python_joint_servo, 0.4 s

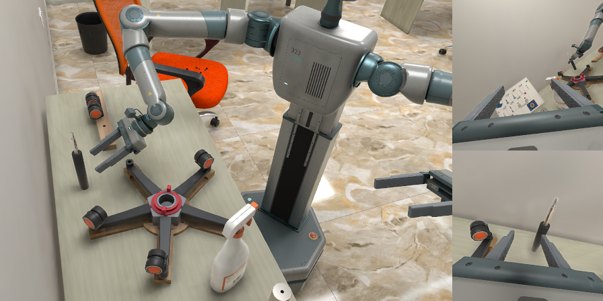R joints 95 52 -122 114 23 -79 -66, 708 -420 165, 71 -44 -55, -52 -86 1, 72. L joints 28 103 -34 115 17 30 -127, 562 405 466, 68 -73 -7, -69 -60 -41, 128. Torso joints 829. Base. Camera 1264 358 1092, -64 -35 -68, -56 82 9
right.servo_j([1.662, 0.907, -2.127, 1.985, 0.404, -1.380, -1.148])
right.gripper.move(0.072)
left.servo_j([0.493, 1.799, -0.600, 2.004, 0.301, 0.528, -2.222])
left.gripper.move(0.128)
torso.move(0.829)
base.move(0.000, 0.000, 0.000)

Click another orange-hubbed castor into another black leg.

right.servo_j([1.623, 0.981, -2.107, 1.996, 0.511, -1.634, -0.989])
right.gripper.move(0.075)
left.servo_j([0.491, 1.800, -0.599, 2.004, 0.302, 0.528, -2.222])
